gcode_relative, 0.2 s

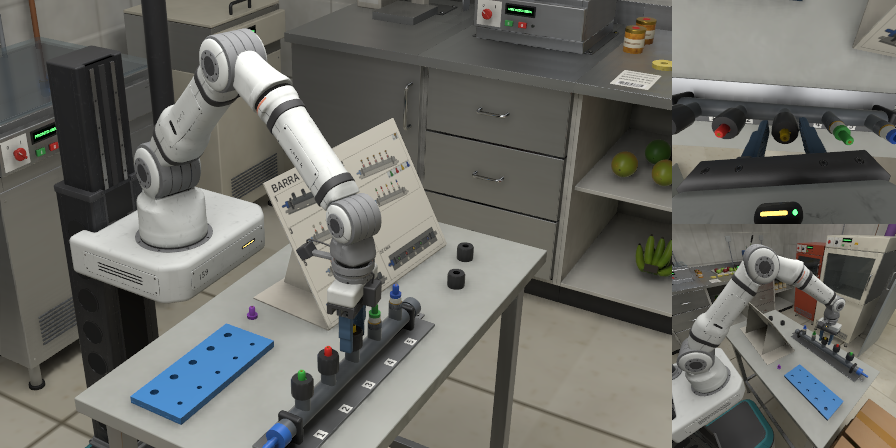R 627 -198 94, -1 0 -100, -16 99 0, 43. Camera 1303 -1326 987, -47 75 -46, 85 53 -1

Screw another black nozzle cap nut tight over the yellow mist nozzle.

G91 G1 X-0.1 Y0.1 Z0.5 A0.4 B-0.3 C25.4 S42.8
